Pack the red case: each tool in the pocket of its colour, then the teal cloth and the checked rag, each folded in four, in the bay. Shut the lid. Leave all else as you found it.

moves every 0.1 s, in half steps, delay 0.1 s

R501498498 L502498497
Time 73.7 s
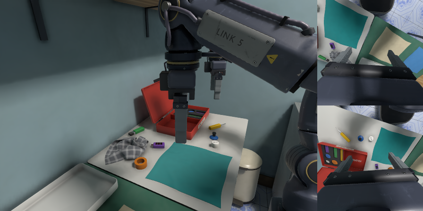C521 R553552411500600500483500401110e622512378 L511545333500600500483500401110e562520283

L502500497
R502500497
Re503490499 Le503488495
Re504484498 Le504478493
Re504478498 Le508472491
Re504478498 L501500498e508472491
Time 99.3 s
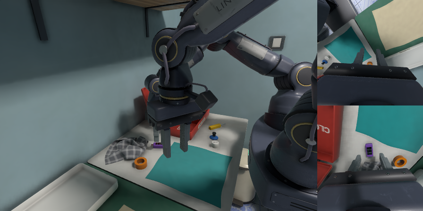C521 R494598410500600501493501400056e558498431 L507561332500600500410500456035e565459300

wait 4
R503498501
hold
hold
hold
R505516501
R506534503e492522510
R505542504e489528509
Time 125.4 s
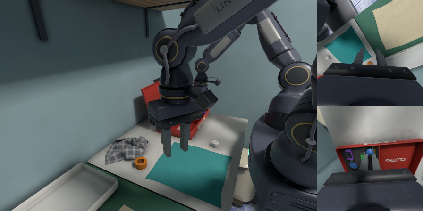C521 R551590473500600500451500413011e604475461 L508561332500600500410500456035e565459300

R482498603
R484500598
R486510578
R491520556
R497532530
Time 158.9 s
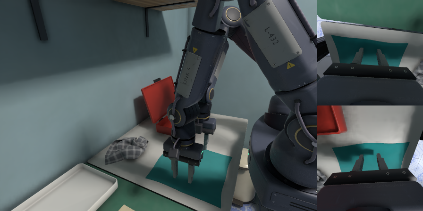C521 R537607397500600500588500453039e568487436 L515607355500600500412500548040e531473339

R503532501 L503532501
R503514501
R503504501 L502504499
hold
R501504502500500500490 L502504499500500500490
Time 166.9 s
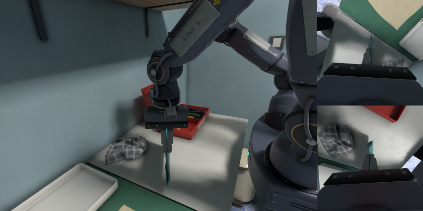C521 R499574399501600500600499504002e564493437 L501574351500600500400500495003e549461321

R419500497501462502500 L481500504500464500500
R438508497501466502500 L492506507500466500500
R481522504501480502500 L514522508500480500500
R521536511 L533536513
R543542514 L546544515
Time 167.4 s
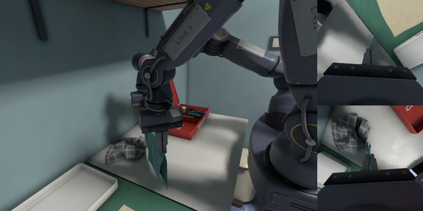C521 R488578399500600501596500526002e557502433 L501578353500600500404500473002e547462325

R548542514 L549542513
R549542513 L549542513
R549542513 L549540513
R549542513 L549542513
R548540514e513502530 L548542511
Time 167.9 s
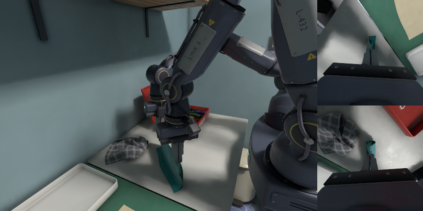C521 R500590403500600501596500526002e561499441 L513590357500600500404500474002e545463332

R548540514 L548542511
R549544513 L549542513
R548542511 L549540513
R551542512 L549542513
R549540513 L548542511
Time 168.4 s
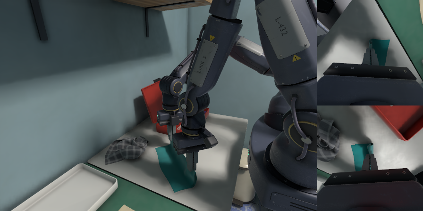C521 R512600406500600501597500526002e564499446 L525601360500600500404500474002e542467344

R549542513 L548542511
R544540511 L546538510
R537532508500500500518 L538532510500498500518
R524518505 L524518505
hold
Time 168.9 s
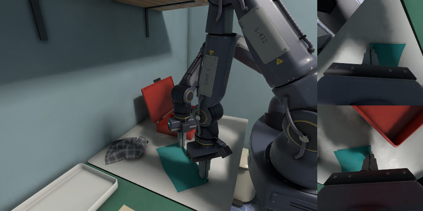C521 R522609409500600500597500526002e565499449 L535610363500600500404500473005e540473357

L502500499
hold
hold
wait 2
R516498504 L516498504
R532496507 L533496508
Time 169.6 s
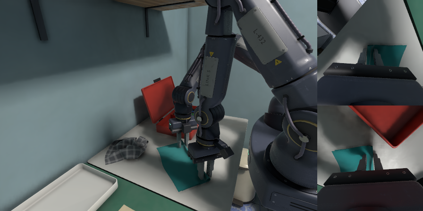C521 R522610409500600500597500526020e566499449 L535610363500600500404500473020e540473357

R541490511 L540490509
R536478509 L535478507
R525456506 L525456506
R514438501 L515440503
R509438499 L508440502
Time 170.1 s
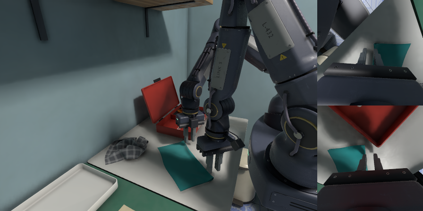C521 R530601411499600500597500526020e573491451 L543602365500600500404500473020e551466353

R506454499499500498540 L504454500500502500540
R501474495497508499540 L495474503502510499540
R497490488495520503540 L485490506503520498540
R498500480493530504540 L477500511505530497540
R498500478493536504532 L470500513509536495529
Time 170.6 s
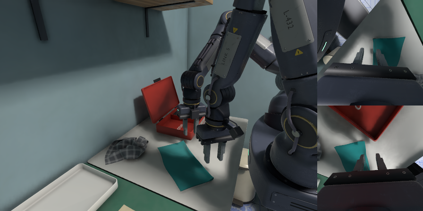C521 R530595409498600497599502514048e576488451 L540596366502600502401502486051e552462344

R499500475493538504500 L470500513509538495500
R498500473491540505500e498494492 L469498514510540497500
R496500474491538505500 L470500516510538497500
R497500476491538505500 L469500514509538495500
R497500476491540505500 L470500513509540495500
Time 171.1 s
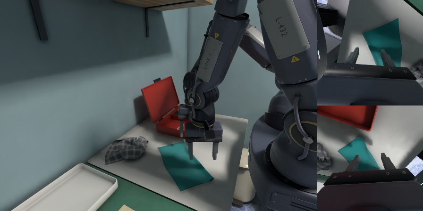C521 R529596403493599492598506480066e576485448 L532596370508599509402506520066e540466336

R496498477492540507500 L472498512509540495500
R497498476492538507500 L470498513509538495500
R497498476491538505500 L469500514510538497500
R497500479491538505500 L470500513510538497500e470520488
R496500477491540505500 L470500513509540495500e471522489
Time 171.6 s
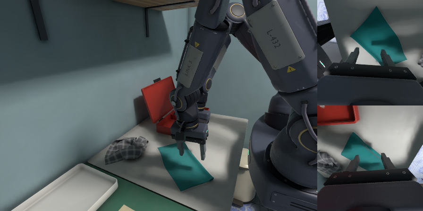C521 R528596397484598489585507447066e576481441 L524596373516598512415507553066e531471330

R497498476491540505500 L470498513509540495500e468524489
R497498476491540505500 L470500513510538497500e467526487
R498498478491538505500 L470498513510538497500e468526489
R498500478491538505500 L470500513509540495500
R497498479491538505500 L470498513507540496500
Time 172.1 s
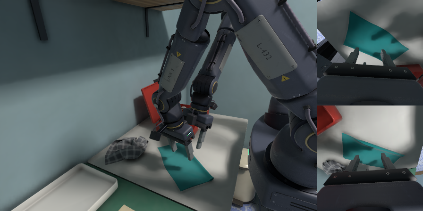C521 R527596391476596488561505421066e576477430 L516596376525596513439505579066e523477327

R497500479491538505500 L472500512507538496500
R497500479492540507500 L470498513510538497500
R498500480492538507500 L471500510510536497500
R499498482493532504500 L477498509507530496500
R500498488495524503500 L484498509505524497500
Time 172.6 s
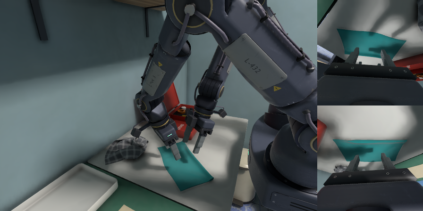C521 R525596386468594490532501405066e577473413 L508596379532594510467501595066e517484326

L491498505
R502498499498504501500
hold
R502498499500500500500
hold
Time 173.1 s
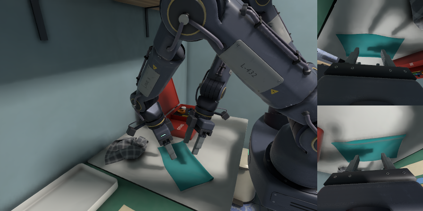C521 R525596385467594491526500404066e578473410 L507596380533594510473500596066e516485326

hold
R503500501 L503500501500502500500
hold
hold
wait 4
R505522504500498500500 L508522502500496500500
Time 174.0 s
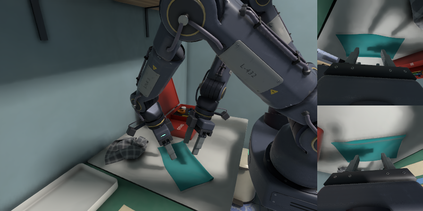C521 R525596385467594491527500404066e578473410 L507596380533594509473500596066e515486326

R506546506500494500500 L511546503500494500500
R507558508500492500500 L514558504500492500500
R505550504 L511550503
R506538503501496502500 L510538501500496500500
R504528502 L504528500
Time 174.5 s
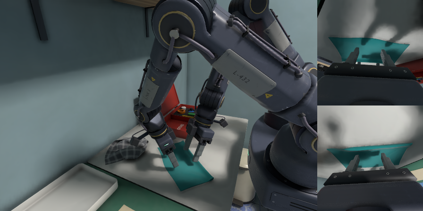C521 R526607386468594490531500405066e571479400 L509607380533594511469500595066e511492329

R503516501
L501504502
R501502502500500500490 L501502502499500503490
R501502502500500500490 L503502501499500503490
R503502501500500500490 L503502501501500502490
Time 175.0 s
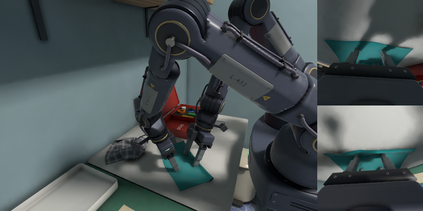C521 R526610386467594489532500405066e570481399 L509610380533594511468500595066e510493330

hold
R501502502500500500490 L500500500500500500490
R501502502500500500490 L500502500500500500490
R501502502500500500490 L503502501500500500490
R503502501502500499490 L503500501500500500490
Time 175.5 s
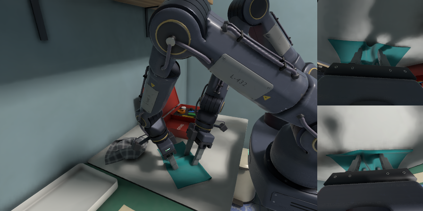C521 R526610386467594489532500405047e570481399 L509610380533594511468500595040e510493330

R503502501502500499490 L503502501500500500490
R503502501500500500490 L503502501500500500490
R503502501500500500490 L502500499501500502490
R503502501500500500490 L502502499500500500490
R503502501500500500490 L503502501500500500491
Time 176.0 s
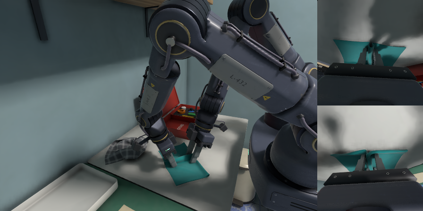C521 R526610386467594489532500405025e570481399 L509610380532594511468500595017e510493330

R503502501500500500490 L501500502500500500491
R503502501500500500492 L503502501500500500494
R503502501500500500492 L503502501500500500494
R504502502502500499495 L503500501500500500495
hold
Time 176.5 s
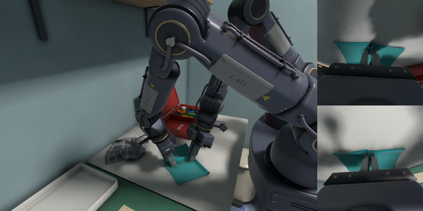C521 R526610386467594489532500405005e570481399 L509610380533594511468500595011e510493330

R503502501
R503500501
R503498501 L502498499
R504494500 L502494499
R504492500 L503490501
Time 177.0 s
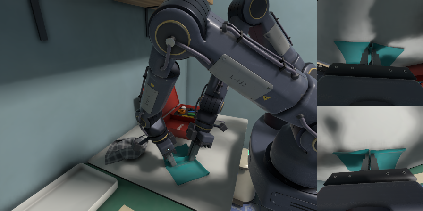C521 R526609386468594490532501405005e571480399 L509610380533594511468500595011e510493329

hold
R503496501
hold
hold
R503470501 L500470500
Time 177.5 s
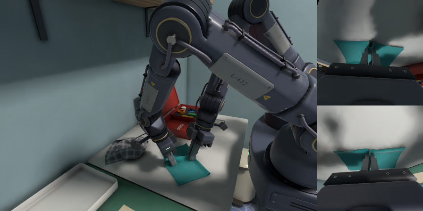C521 R526608386468594490532501405005e571480400 L509609380533594511468500595011e511492329

R503440501 L500438500
R503410501 L503410501
R505400504 L504400502
R503396517500498500500e562464610 L503394517501498502500
R501406537500492500500 L503402533501492502500
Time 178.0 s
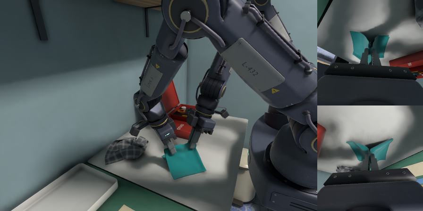C521 R526590386467594490532501405005e583469420 L509590381532594511468500595011e520480324

R498420568504482502500 L503418556504482502500
R498438592504474502500 L504436577505474501500
R498450606506468503500 L505448590506470503500
R495456610506468503500 L504454593506468503500
R492460612506468503500 L502460594506468503500
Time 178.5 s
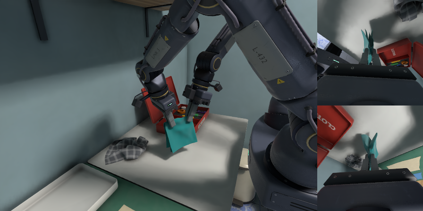C521 R525573406468594487549505413005e599469446 L509573398527594520451496587011e526475328

R487466612508470505500 L498466594508470505500
R478480613510470508500 L488478598510472508500
R470494611512472512500 L481492597512472512500
R461504611513474513500 L474502597513474513500e504510562
R459508608513476513500 L468508595513476513500e506514566
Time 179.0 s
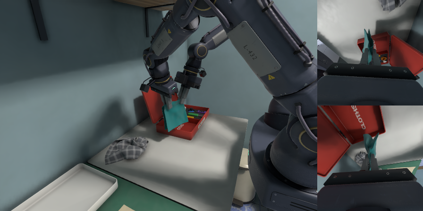C521 R519567435465593485569514429005e605475461 L506567423514593533431486571010e527476341

R456510607513474513500 L466510596514476515500
R458512606513476513500 L468510595513474513500
R458510602513476513500 L471510592513474513500
R460512598514476515500 L472514586513476513500
R475528568509482511500 L483530561509484511500
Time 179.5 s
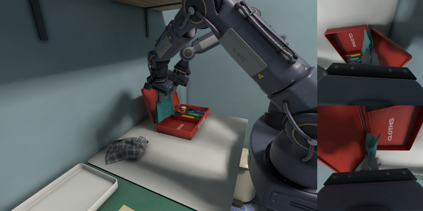C521 R507570462458590486580529448005e604487473 L497570447495590543420471552004e529482359

R492546537 L496548533504490507500
R509560507502498503500 L509562504502496503500
R521562488 L521564488
R533558478 L531560477501500502500
R540550474503500501500 L540550474
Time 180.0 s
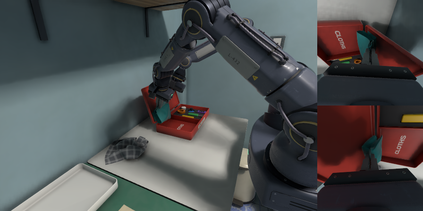C521 R507583468455588486582535454005e603494478 L498583453489588546418466546004e530486366

R545544474 L544544472502500503500
R545542471501500502500 L545542471
R546542473501500502500 L544542472
R546544473 L545544471501500502500
R544540472501500502500 L544542472
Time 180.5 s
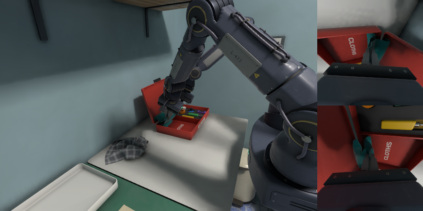C521 R519595462453588487581536454005e604491477 L509595447487588547419464546004e534485369

R542540473501500502500 L544540472501500502500
R538530478 L537532476
R533524481 L532526479
R529520483 L529520483
R527518482500500500511 L525516483500500500512
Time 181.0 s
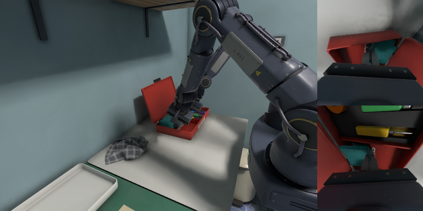C521 R528604457452587487581537454005e601489473 L519604441486587547419463545004e539486374

R518510487 L516510488
hold
hold
hold
hold
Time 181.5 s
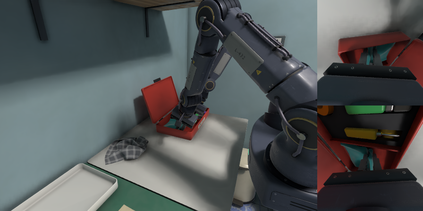C521 R531606455453587487581537454016e599488472 L522606439487587547419463545016e540486376

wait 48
R500498496 L502498496
hold
hold
hold
R508494493506500506500 L508492493504500507500
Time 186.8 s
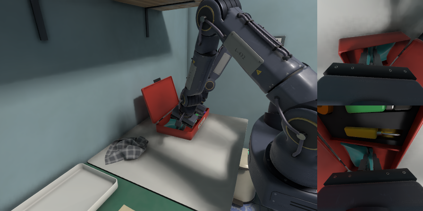C521 R531606455453587487581537454016e599488472 L522606439487587547419463545016e540486375

R514486489508500514500 L514484489509500516500
R522474482513498522500 L524476486513500522500
R528466484515500526500e461456423 L528470484514500527500
R528460484514500524500e477460434 L527462482513500525500
R522456487509502516500e509466460 L523456484509498516500
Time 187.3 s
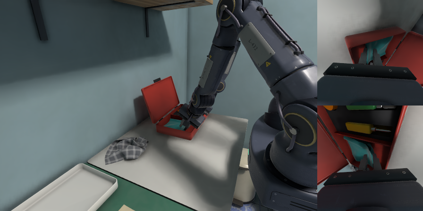C521 R536600452438578495573555459016e592478456 L527600436472578555427445541016e561480382

R515450486499500498500 L515450491499498498500
R509444488490500483500 L510444494490500483500
R506452494488500479500 L504450495488500479500
R504466500493500483500 L501464495491500485500
R503476498494500490540 L496476493496496489514
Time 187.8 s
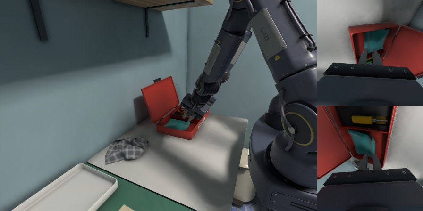C521 R539588450446583491577546456016e611473461 L530588435478583551422454543016e558471369

R501482490494500494540 L480482482498488489500
R500488481495498499540 L463488469499478491500
R500492477493498500540 L445486458501470490500
R503492477493498500540 L439484452501464490500
R504492479493500500540 L434482451500462488500
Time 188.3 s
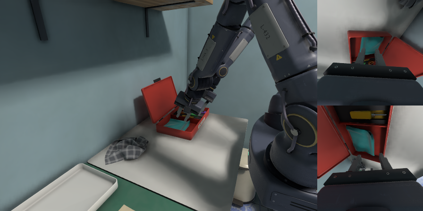C521 R539585447448584486579541454056e619476467 L519585427476585546412461526030e553469362

R502490476493498500540 L434484451500462488500
R501490474492498498540 L431486450500462488500
R502490471490498499536 L430486453500462488500
R502488468488500500500 L426488453500462488500
R501486467487500498500 L434492460501464490500
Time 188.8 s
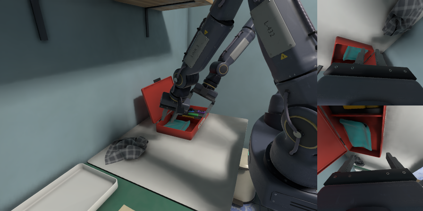C521 R539583440449583479580537452096e622479470 L502581415471588537404471495030e549467355

R501486467489498497500 L452496470501464490500
R502486468490498499500 L464500479500462488500
R504486467488498500500 L467500483500462488500
R503486466487498498500 L467500483500464488500
R503488466487498498500 L465500481500462488500
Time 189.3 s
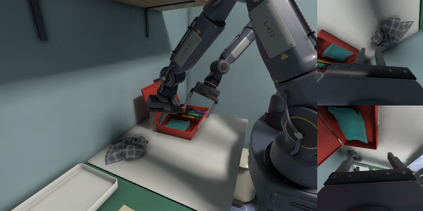C521 R540580432451582470581530450105e624481473 L491581409470591528409481464030e548469358

R501488467490498499500 L464502482501462490500
R501486467488498500500 L461502481501462490500
R501484467488498500500 L461502481500462488500e497518530
R503486466487498498500 L461504481500462488500
R504486467489498497500 L462504483500464488500
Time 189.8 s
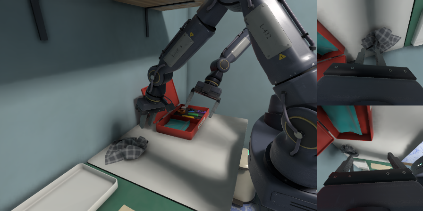C521 R540576424452579461582524448105e625484476 L481582405471594518425490435030e547473364

R503486466489498497500 L461504481500462488500
R503486466488498500500 L461502481500462488500
R503486466488498500500 L461502481501462490500
R503486466487498498500 L461504481501462490500
R501486467487498498500 L462504483500462488500
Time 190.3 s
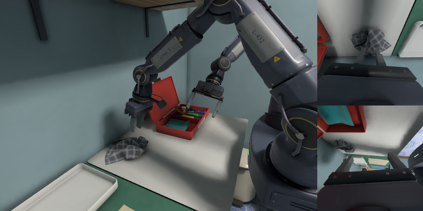C521 R541573416454575452583517447105e624487478 L471583400476597510450497414030e542479369

R502486468488500500500 L462504483500462488500
R502484468488500500500 L461502481500462488500
R502484468489498497500 L464502482501464490500
R504486467489498497500 L462502483500462488500
R503486466488498500500 L462504483500462488500
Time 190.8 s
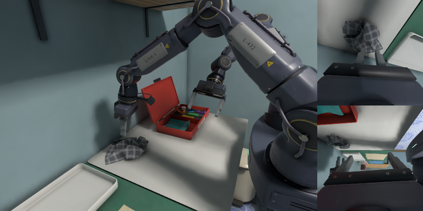C521 R541570409456571445584510447105e623489480 L461584396484599503481500402030e535487372

R503486466488498500500 L462502483502462487500
R502486468489498497500 L468502484503462489500
R503486470490498499500 L471504487501462490500
R503488473490498499500 L477504488500462488500
R503490477493498500500 L483504491500462488500
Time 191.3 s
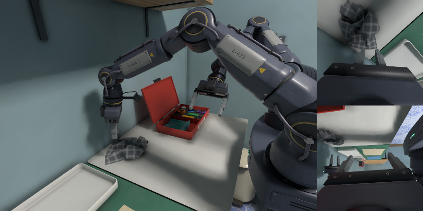C521 R542567401458566438585504447105e621492482 L453585393494600500515501401030e526497373

R500490481493500500500 L479510489501466490500
R503492482493500500500 L471522487500476493500
R503492485495500499500 L466536485500486496500
R501492483495498499500 L475548489
R501492486 L489544493
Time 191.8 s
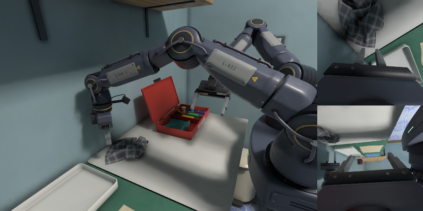C521 R542565397459563434585501447105e619494482 L446592390500600499534499406030e518508371

L498524497503500501500
R502498496498500501500
L502498499
hold
hold
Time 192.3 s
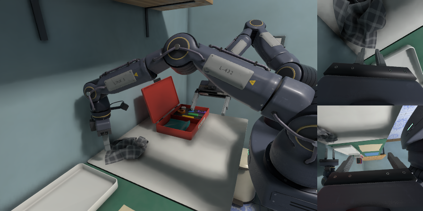C521 R542564396459561433585500448105e619495483 L446596390500600500534500406030e517509370

hold
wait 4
L502526499
L501550502e493538511
L501564502
L500556500
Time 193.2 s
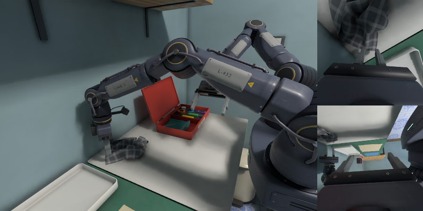C521 R542564396459561433585500448105e619495483 L446604391500600500534500406030e516515372

L501544497
L502532499
L502516499
L502504499
hold
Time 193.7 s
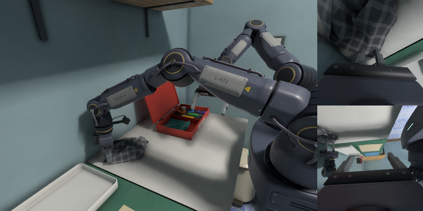C521 R542564396459561433585500448105e619495483 L446611391500600500534500406030e515519372

L502502499500500500490
L502502499500500500490
L502502499500500500490
hold
L502502496500500500490
L502502496500500500490
